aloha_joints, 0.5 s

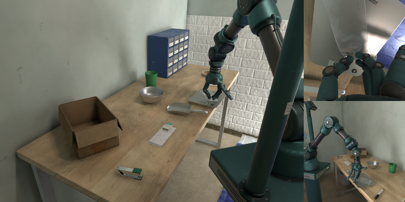R joints 4 39 104 0 37 108, 582 -42 43, 0 0 -100, -37 -93 0, 3, tips 0 -12 144, 35 101 131, 12 10 147, -12 10 147, -35 101 131. Camera -432 592 580, 86 -24 -44, -26 -96 0
[0.074, 0.685, 1.817, 0.000, 0.645, 1.879, 0.03, 0.000, -0.012, 0.144, 0.035, 0.101, 0.131, 0.012, 0.010, 0.147, -0.012, 0.010, 0.147, -0.035, 0.101, 0.131]

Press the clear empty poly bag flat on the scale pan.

[0.074, 0.694, 1.820, 0.000, 0.631, 1.880, 0.04, 0.000, -0.013, 0.144, 0.035, 0.103, 0.129, 0.012, 0.010, 0.147, -0.012, 0.010, 0.147, -0.035, 0.103, 0.129]
